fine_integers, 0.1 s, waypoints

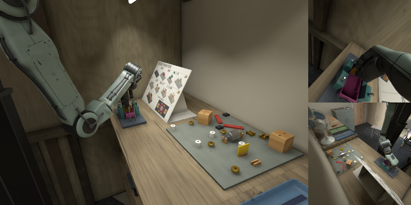R 282 465 895, -5 5 -100, -28 96 6, 0, tips 20 47 148, 31 65 149, 8 65 149, -13 51 68. Base. Camera 383 -501 1277, 6 93 -37, 99 -9 -7
28178,46487,89520,4401,-30707,-828,0,1976,4668,14783,3117,6539,14949,824,6533,14934,-1348,5143,6759,0,0,0

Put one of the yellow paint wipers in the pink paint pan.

28173,46479,89412,4398,-30708,-828,324,1955,4428,14807,3118,6750,14966,806,6753,14958,-1343,5059,6812,3,-1,-1
